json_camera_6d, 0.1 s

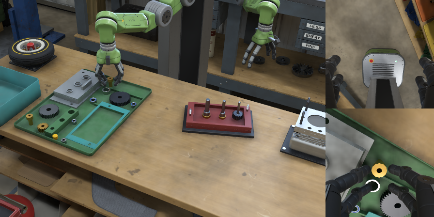R -214 -113 1722, -2 80 59, 100 -2 6, 28, tips 18 -22 146, 18 22 146, -18 22 147, -18 -22 147. L 435 -222 1912, -2 80 60, -84 31 -45, 126, tips 18 74 147, 18 -74 147, -18 -74 147, -18 74 147. Base. Camera 984, 2 -80 -60
{"right": {"position": [-0.214, -0.113, 1.722], "rotation": [-0.065, -0.594, 0.802, 0.998, -0.022, 0.064], "gripper": 0.028, "thumb": [0.018, -0.022, 0.146], "index": [0.018, 0.022, 0.146], "middle": [-0.018, 0.022, 0.147], "ring": [-0.018, -0.022, 0.147]}, "left": {"position": [0.435, -0.222, 1.912], "rotation": [0.543, 0.510, -0.667, -0.839, 0.311, -0.446], "gripper": 0.126, "thumb": [0.018, 0.074, 0.147], "index": [0.018, -0.074, 0.147], "middle": [-0.018, -0.074, 0.147], "ring": [-0.018, 0.074, 0.147]}, "base": [0.000, 0.000, 0.000]}

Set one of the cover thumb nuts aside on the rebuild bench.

{"right": {"position": [-0.214, -0.112, 1.723], "rotation": [-0.065, -0.593, 0.803, 0.998, -0.021, 0.064], "gripper": 0.029, "thumb": [0.018, -0.022, 0.146], "index": [0.018, 0.023, 0.146], "middle": [-0.018, 0.022, 0.146], "ring": [-0.018, -0.022, 0.147]}, "left": {"position": [0.435, -0.222, 1.912], "rotation": [0.543, 0.510, -0.667, -0.839, 0.310, -0.446], "gripper": 0.126, "thumb": [0.018, 0.074, 0.147], "index": [0.018, -0.074, 0.147], "middle": [-0.018, -0.074, 0.147], "ring": [-0.018, 0.074, 0.147]}, "base": [0.000, 0.000, 0.000]}
